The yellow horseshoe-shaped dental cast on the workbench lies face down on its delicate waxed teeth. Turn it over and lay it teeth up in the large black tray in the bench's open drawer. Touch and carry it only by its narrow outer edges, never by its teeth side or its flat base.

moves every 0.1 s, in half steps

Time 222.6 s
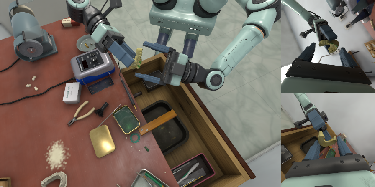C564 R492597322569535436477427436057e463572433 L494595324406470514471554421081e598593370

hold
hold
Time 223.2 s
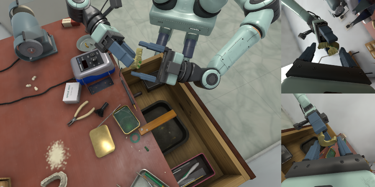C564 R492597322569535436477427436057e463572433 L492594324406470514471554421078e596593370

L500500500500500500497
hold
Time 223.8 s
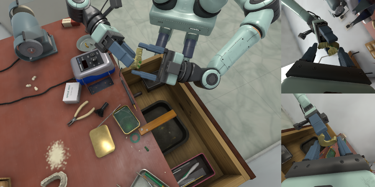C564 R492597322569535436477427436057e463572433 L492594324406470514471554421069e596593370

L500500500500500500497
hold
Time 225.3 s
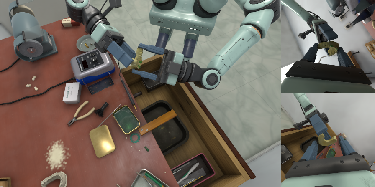C564 R491597322569535437477427436071e463572433 L493595324406470513471554421065e597593370

R447490531 L525514488506492487500
R439486536 L525518486509484479500
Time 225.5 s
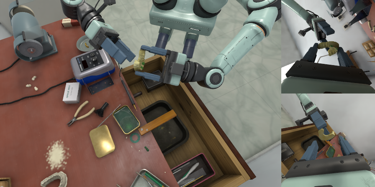C564 R486596325569535436477427436071e462572435 L495596323404473510476557421065e599592370

R441486535 L521524483513478472500
R447488531 L518528485514476469500
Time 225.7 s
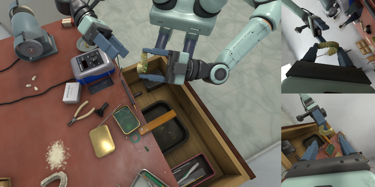C564 R482595328569535436477427436071e460571437 L496597322402479505483560422065e602588372

R462492523 L515530484515474466500
R477496513 L515530484516474464500
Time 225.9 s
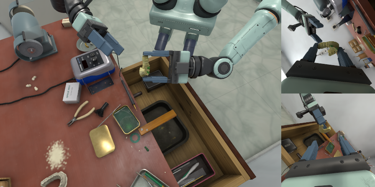C564 R477594330569534436477427436071e459571439 L498600320401491495498565424065e605583374

R491498505 L513530484516474464500
L514530486516474464500
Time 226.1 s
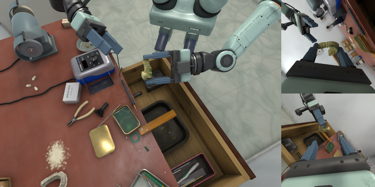C564 R477594331569534437477427436071e459571439 L499603319401502487511568428065e606577377

L514532486514474465500
L512532487514474465500
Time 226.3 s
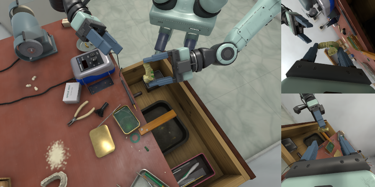C564 R477594331569534437477427436071e459571439 L500606318403514480524570432065e606573379

L514534486516474464500
L513534489517474466500
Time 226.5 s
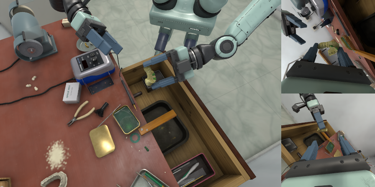C564 R477594331569535437477427436071e459571439 L501609317407525473536570438065e605569382

L515532488516472464500
L513534489514472465500
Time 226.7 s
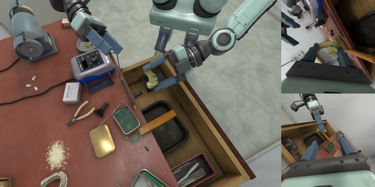C564 R477594331569535437477427436071e459571439 L502612316413536468548568445065e603565385

L514532486514472465500
L515534488515474466500
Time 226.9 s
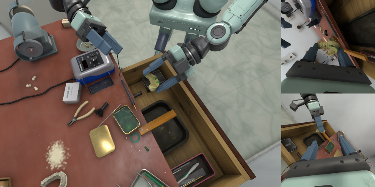C564 R477594331569535437477427436071e459571439 L503615315420546463559564452065e599561388

L515532488517474466500
L515532488517472466500
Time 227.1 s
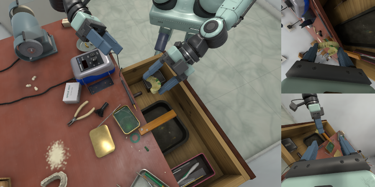C564 R477594331569535437477427436071e459571439 L505618314427556459569560459065e592558391

L515532490516472464500
L515534490516472464500
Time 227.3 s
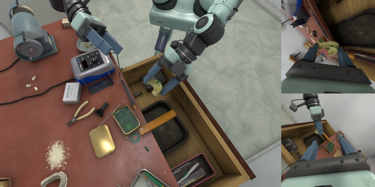C564 R477594331569535437477427436071e459571439 L506621313437565457578554468065e585555394

L517534489516472464500
L517534489514472465500
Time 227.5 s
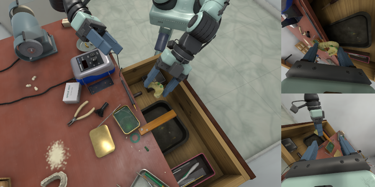C564 R477594331569535437477427436071e459571439 L507624312448573456585547477065e576555398

L518534491514472465500
L516536492514472465500
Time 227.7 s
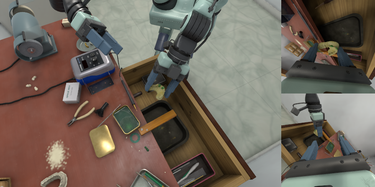C564 R477594331569535437477427436071e459571439 L509627311459580455591538486065e568556400

L516538492514472465500
L514540492516472464500
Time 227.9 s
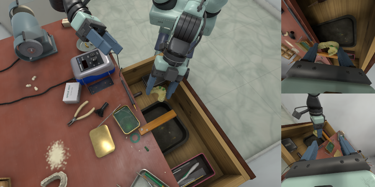C564 R477594331569535437477427436071e459571439 L510629311469584456595531493065e561560401

L514542492516472464500
L514544492516474464500
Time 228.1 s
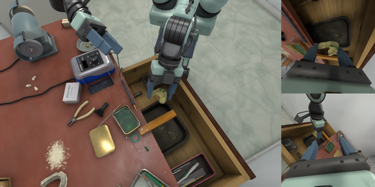C564 R477594331569535437477427436071e459571439 L511633310485590459598518504065e554565401

L514554492513474467500
L514566491512478470500
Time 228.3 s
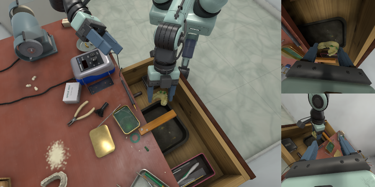C564 R477594331569535437477427436071e459571439 L512638309497592462599508512065e549573399

L511586485509482477500
L509604477506490487500
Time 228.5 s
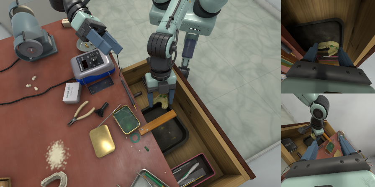C564 R477594331569535437477427436071e459571439 L513645308505593464599501517065e546581395

L507612474
L505608474
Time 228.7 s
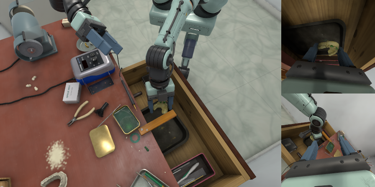C564 R477594331569535437477427436071e459571439 L514655306507593465598500518065e545588392

L504594477
L502578482
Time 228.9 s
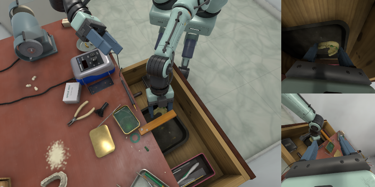C564 R477594331569535437477427436071e459571439 L514663304507593465598500518065e545594390

L502554489
L502530495
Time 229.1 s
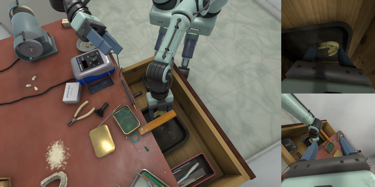C564 R477594330569535437477427436071e459571439 L514668303507593465598500518065e545598388

hold
hold
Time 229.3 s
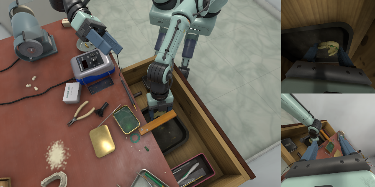C564 R477594331569535437477427436071e459571439 L514668303506593465598500518065e545599388

hold
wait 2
L500504500
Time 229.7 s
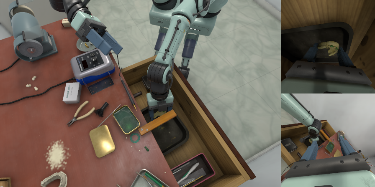C564 R477594331569535437477427436071e459571439 L514669303506593465598500518065e545599388

L500508500
L500514500
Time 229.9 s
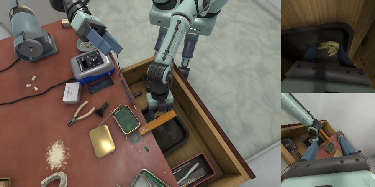C564 R477594331569535437477427436071e459571439 L514669303506593465598500518065e545599388

L500514500
L500514500
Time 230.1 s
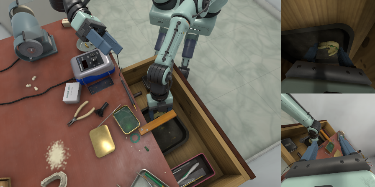C564 R477594331569535437477427436071e459571439 L514671303506593465598500518065e545600388

L499514498
L499514498
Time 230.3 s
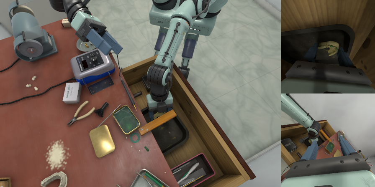C564 R477594331569535437477427436071e459571439 L514672303506593465598500518065e545600388

L500514500
L500516500
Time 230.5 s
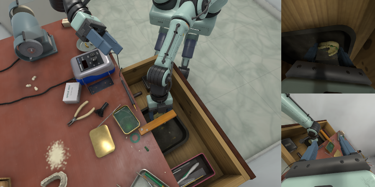C564 R477594331569535437477427436071e459571439 L514673303506593465598500518065e545601387

L500516500
L500516500
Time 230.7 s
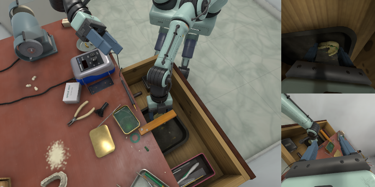C564 R477594331569535437477427436071e459571439 L514675302506593465598500518065e545602387

L500514500
L500514500
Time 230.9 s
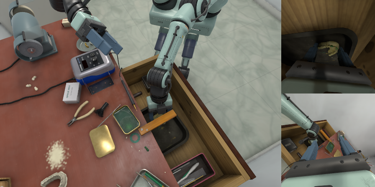C564 R477594331569535437477427436071e459571439 L514676303506593465598500518065e545603387

L500514500
L500500500
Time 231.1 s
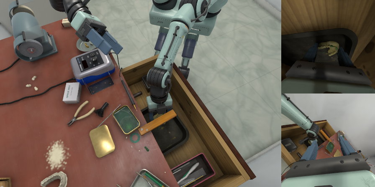C564 R477594331569534436478427436071e459571439 L514676303506593465598500518065e545603387

hold
hold
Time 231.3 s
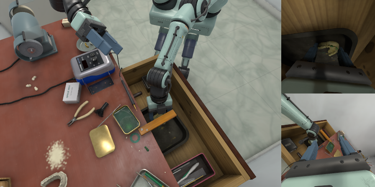C564 R477594331569535437477427436071e459571439 L514676303506593465598500518065e545603387

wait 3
L500500500500500500512
hold
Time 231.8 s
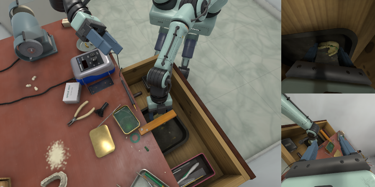C564 R477594331569535437477427436071e459571439 L514676303506593465598500518065e545603387

hold
hold
L500494500
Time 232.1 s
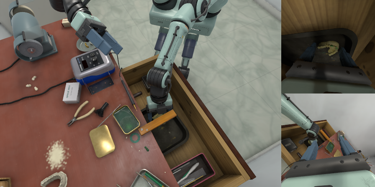C564 R477594331569535437477427436071e459571439 L514676303506593465598500518077e545603387

L500470504
L497440510
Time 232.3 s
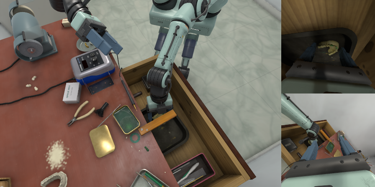C564 R477594330569535437477427436071e459571439 L514674303506593465598500518077e545602387

L496408517
L497390520
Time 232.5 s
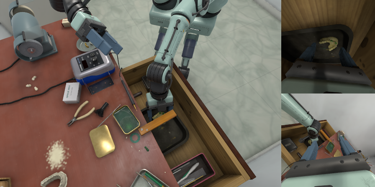C564 R477594331569535437477427436071e459571439 L514668304506593465598500518077e545597389

L496380523
L496378523
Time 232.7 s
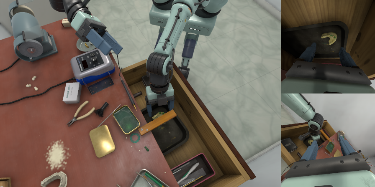C564 R477594331569534437477427436071e459571439 L514657306506593465598500518077e545590391

L498386522
L497398520
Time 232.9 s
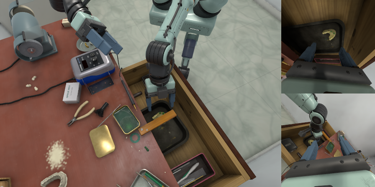C564 R477594331569534437477427436071e459571439 L513647308506593465598500518077e546584394

L498416516
L498434511
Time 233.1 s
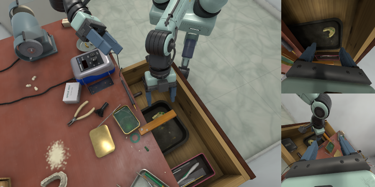C564 R477594331569534437477427436071e459571439 L513639309506593465598500518077e547580395

L498460507
hold
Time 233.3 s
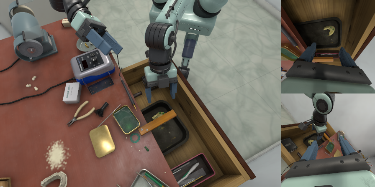C564 R477594331569535437477427436071e459571439 L513635310506593465598500518077e547579395

hold
L500500500
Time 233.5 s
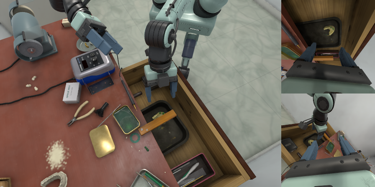C564 R477594331569535437477427436071e459571439 L513634310506593465598500518077e547579395

hold
hold
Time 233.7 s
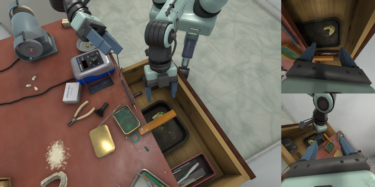C564 R477594331569535437477427436071e459571439 L513634310506593465598500518077e547579395

hold
hold
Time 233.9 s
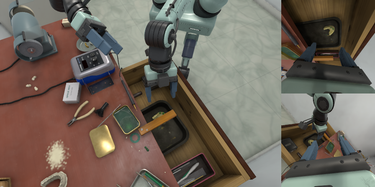C564 R477594331569535437477427436071e459571439 L513634310506593465598500518077e547579395

hold
hold
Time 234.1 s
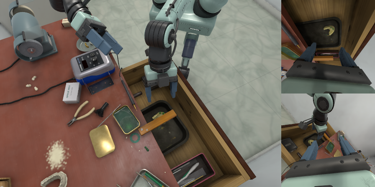C564 R477594331569535437477427436071e459571439 L513634310506593465598500518077e547579395

done
